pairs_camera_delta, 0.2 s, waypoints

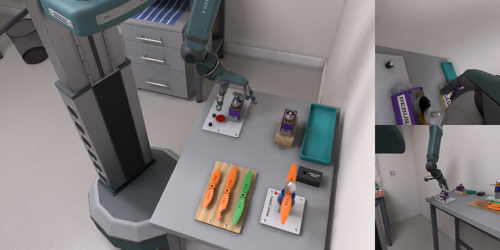R 161 -66 1093, 16 85 51, 98 -18 -2, 71, tips 15 -12 123, 15 105 124, 7 44 74. Base. Camera 844, -6 -66 -75

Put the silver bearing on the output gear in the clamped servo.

position x=-3 y=-5 z=-2 rotation rx=+0.1 ry=-0.1 rz=+0.2 thumb thumb_x=+0 thumb_y=+0 thumb_z=+0 index index_x=+0 index_y=+0 index_z=+0 middle middle_x=+0 middle_y=+0 middle_z=+0 | base forward=+0 left=+0 turn_left=+0.0
